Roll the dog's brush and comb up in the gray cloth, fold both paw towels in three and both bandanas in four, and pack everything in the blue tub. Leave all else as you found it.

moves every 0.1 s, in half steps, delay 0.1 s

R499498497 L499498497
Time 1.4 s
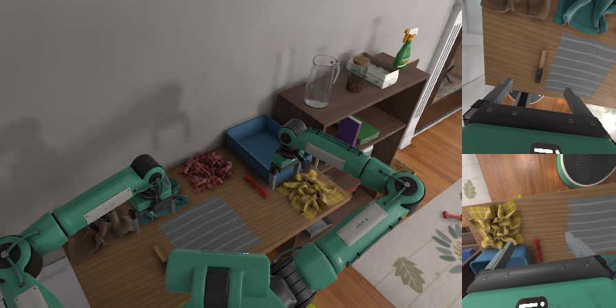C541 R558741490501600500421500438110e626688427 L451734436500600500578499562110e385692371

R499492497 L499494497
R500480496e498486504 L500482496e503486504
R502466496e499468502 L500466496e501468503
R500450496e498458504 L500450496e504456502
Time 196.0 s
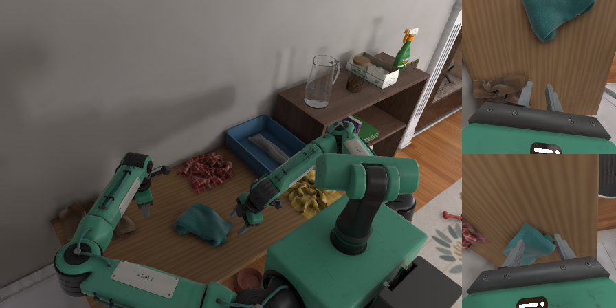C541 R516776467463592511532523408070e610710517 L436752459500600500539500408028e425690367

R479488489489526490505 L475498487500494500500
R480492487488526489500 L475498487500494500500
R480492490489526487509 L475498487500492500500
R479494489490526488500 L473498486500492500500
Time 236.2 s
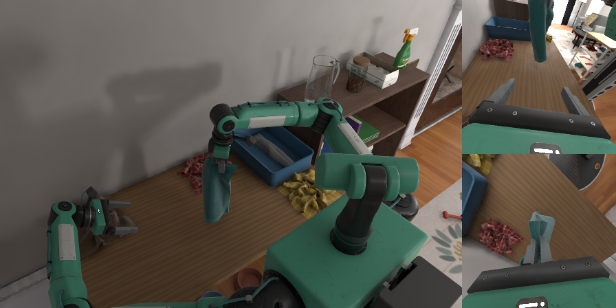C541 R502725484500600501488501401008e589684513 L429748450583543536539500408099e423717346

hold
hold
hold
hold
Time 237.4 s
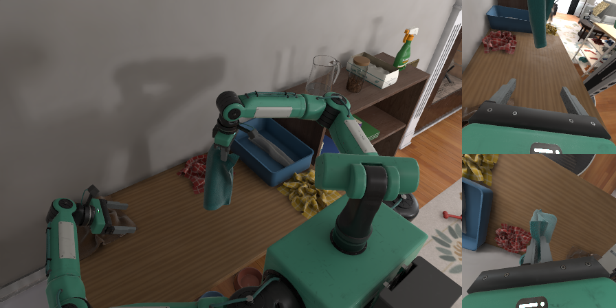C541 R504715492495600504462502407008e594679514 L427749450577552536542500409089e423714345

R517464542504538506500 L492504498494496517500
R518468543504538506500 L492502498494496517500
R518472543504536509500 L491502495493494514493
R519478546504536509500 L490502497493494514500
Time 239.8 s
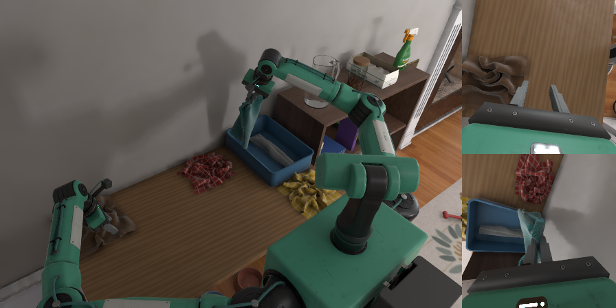C541 R528706565476592530414465537008e625681517 L412754445531592521556500417039e421701343

R512510565497534519500 L481504493484494523495e501480525
R508514563499534520500 L480504492483494525500
R507518556499534520500 L480502492483494525494
R504520545499534520500 L484502492483494525500
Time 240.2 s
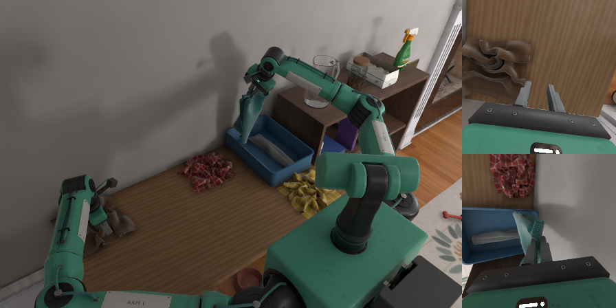C541 R529709579471589534431456557008e625683517 L407756444514598510560500420028e421697347

R501518534498530517500 L488500494484496523500
R498522521499522511500 L494498495490496515500
R496526512497512505500 L497498496496498507500
R495530504497504501500 L500498496498500504500
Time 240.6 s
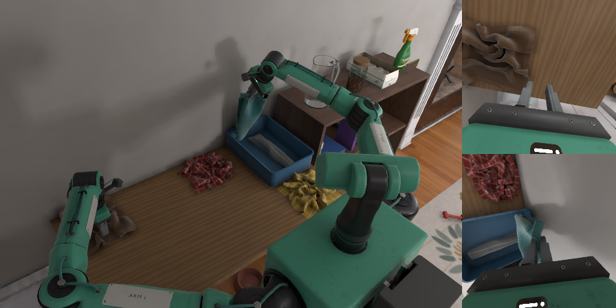C541 R529713585470587538446451569007e624686518 L405756443502600501562500422028e421694350

R495532502496502498500
R496538503
R496542503496500498500
R499546502496500498500
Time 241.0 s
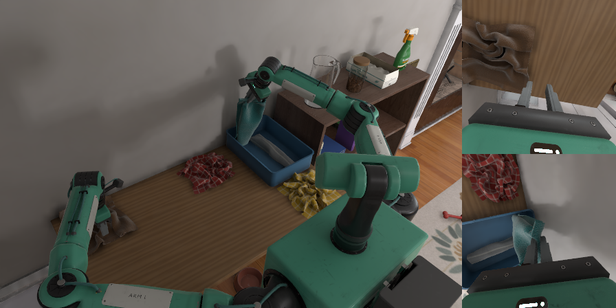C541 R528722587471588537447453571007e622690518 L405756443500600500562500422028e421694351

R500542500496500498500
R503534499e487508503
R501522498498502499500
R502508496
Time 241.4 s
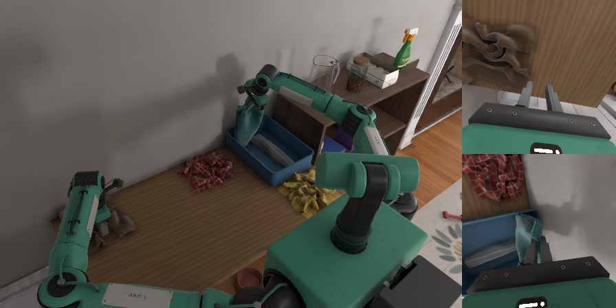C541 R528730587472590535446456572007e621693518 L405756443500600500562500422028e421694351

R502502496498500499500
hold
hold
hold
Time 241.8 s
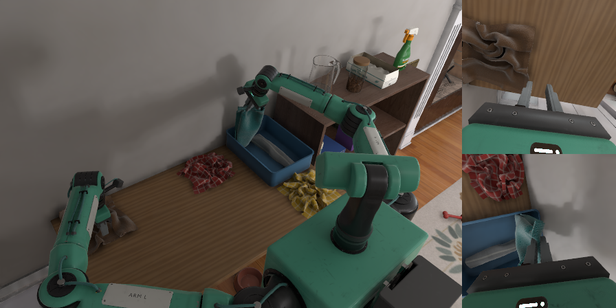C541 R528731587473590534446456572007e621693518 L405756443500600500562500422028e421694351

hold
R502496496 L501498498
hold
hold
hold
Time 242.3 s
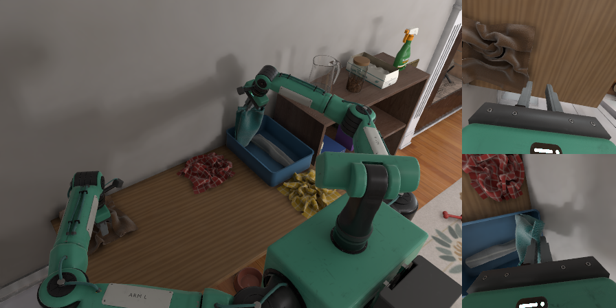C541 R528731587473590534446456572007e621693518 L405756443500600500562500422028e421694351

L501498498
hold
R499500497
R497504496
R493508496
R491514495
R492518494
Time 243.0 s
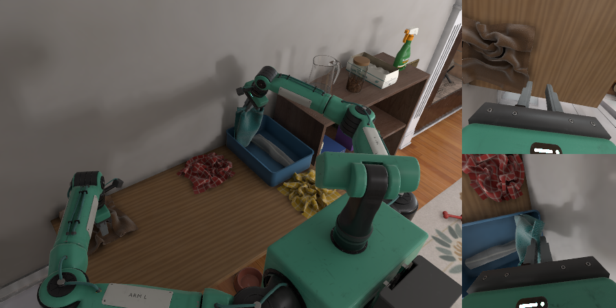C541 R527732587473590534446456572007e620694518 L404756443500600500562500422028e421694351

R496520494
R502520492498500499500
R508520488496500498500
R512522486496500498500
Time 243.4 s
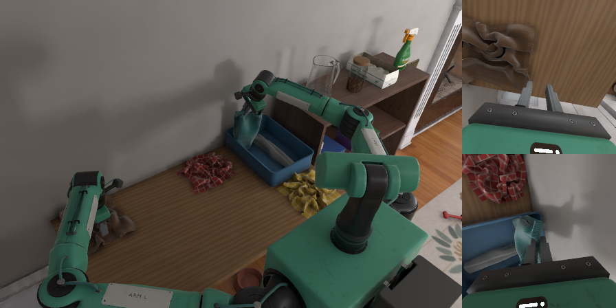C541 R526737586473590534446457572007e619696518 L404756443500600500562500422028e421694351

R515524483496502495500
R519526481496502495500
R518524478495500497500
R518524478495500497500
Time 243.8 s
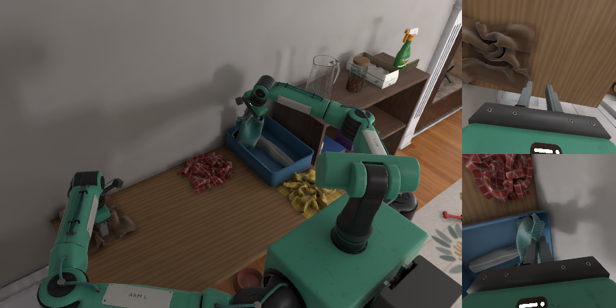C541 R528742583476592532445460573007e622698518 L404756443500600500562500422028e421694351

R517524480
R517526480495500497500
R517526480495500497500
R517524480496500495500e504504500
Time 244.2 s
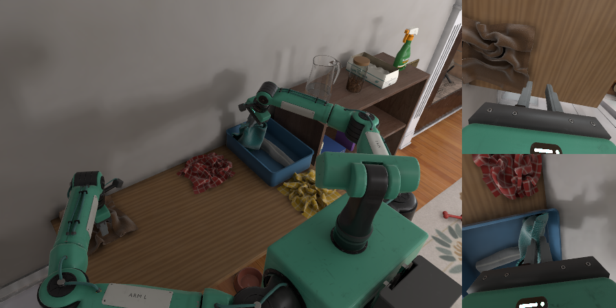C541 R532748579477593529444463574007e626700518 L404756443500600500562500422028e421694351

R517526480496500495500e504504500
R518524478495500497500e507506499 Le502498505
R518526478495500497500
R519526476496500495500
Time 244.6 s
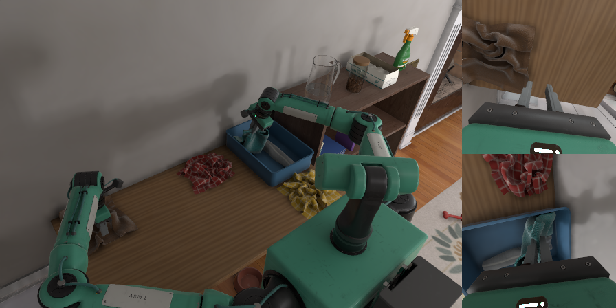C541 R535754575479594526443466575007e629701518 L404756443500600500562500422028e421694351

R519528476496500495500
R518524478495500497500
R518524478493502496500
R518524478494502495500
